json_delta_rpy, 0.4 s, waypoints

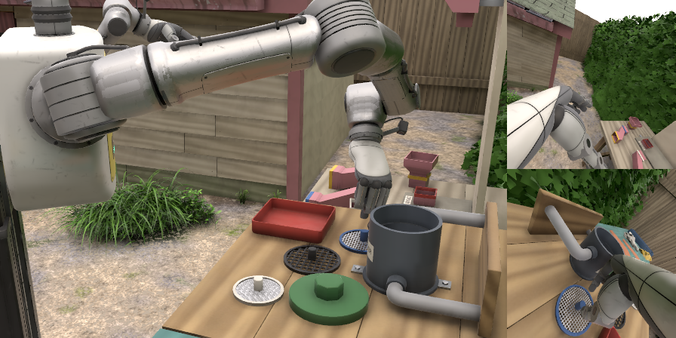R 601 -159 57, -12 3 -99, -22 -97 0, 18, tips 15 26 134, 16 73 135, 7 48 71, -11 45 65. L 403 540 289, 63 -53 -57, -60 -80 8, 104, tips 9 10 133, 25 -112 135, 7 -113 135, -11 -113 131. Base. Camera 95 -1065 535, 27 90 -35, 96 -29 -1

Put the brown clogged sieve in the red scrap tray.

{"right": {"position": {"x": -0.1, "y": -37.8, "z": 90.8}, "rotation": {"roll": 0.0, "pitch": 0.1, "yaw": 0.0}, "grip": 0.25, "thumb": {"thumb_x": -0.5, "thumb_y": -5.8, "thumb_z": 0.0}, "index": {"index_x": 0.3, "index_y": 6.3, "index_z": 0.1}, "middle": {"middle_x": -0.3, "middle_y": -0.5, "middle_z": 8.8}, "ring": {"ring_x": 0.0, "ring_y": -1.0, "ring_z": 6.0}}, "left": {"position": {"x": -0.5, "y": 0.2, "z": 0.1}}, "base": {"forward": 0.1, "left": 0.0, "turn_left": 0.0}}
